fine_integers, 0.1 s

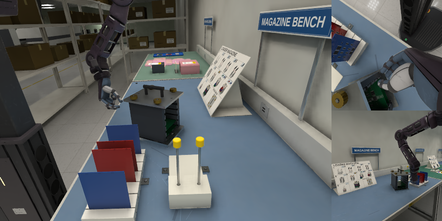R 23 -400 138, -33 -81 -48, -27 57 -78, 13, tips 13 27 104, 20 52 105, 5 52 105, -9 34 55, -18 33 50. Base. Camera -647 -610 415, 90 3 -43, 1 -100 -6
2338,-40020,13795,1110,-23880,12831,1271,1250,2679,10450,2009,5239,10514,506,5182,10493,-859,3424,5530,-1827,3323,4992,0,0,0

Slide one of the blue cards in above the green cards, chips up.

-1650,-38649,16613,6799,-24610,10656,1260,1242,2672,10450,2010,5233,10515,508,5174,10495,-860,3424,5542,-1806,3325,4996,5,3,1
